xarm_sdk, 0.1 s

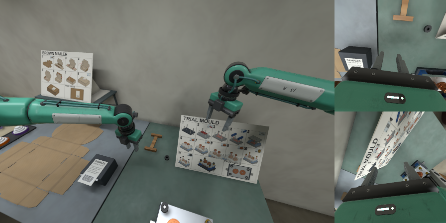R 506 -219 311, -4 7 -100, -86 -50 0, 77. L 492 172 156, 0 0 -100, -36 -93 -1, 37. Base. Camera 142 1 638, 81 -1 -59, -1 -100 0
right.set_servo_cartesian([506.0, -218.7, 310.7, 179.9, 4.8, -59.8])
right.set_gripper_position(597)
left.set_servo_cartesian([492.3, 172.1, 155.8, -179.7, 0.0, -20.9])
left.set_gripper_position(284)
base.move(0.0, 0.0, 0.0)

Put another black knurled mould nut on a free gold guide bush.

right.set_servo_cartesian([517.9, -279.9, 310.5, 179.9, 10.8, -71.3])
right.set_gripper_position(676)
left.set_servo_cartesian([492.8, 170.1, 156.0, -179.6, 0.0, -20.9])
base.move(0.1, 0.0, 0.0)
